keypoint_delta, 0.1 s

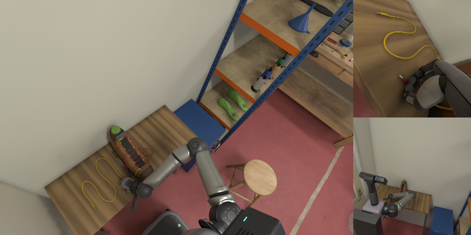R -84 1045 187, 0 100 0, -86 0 51, 0, tips 15 32 90, 16 45 92, 5 36 55, -8 35 49. Base. Camera 1043, 14 84 52, 99 -17 0

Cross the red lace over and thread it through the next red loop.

R500466500504500499496500503t501504498i500496498m500500499r500500500 B500500500
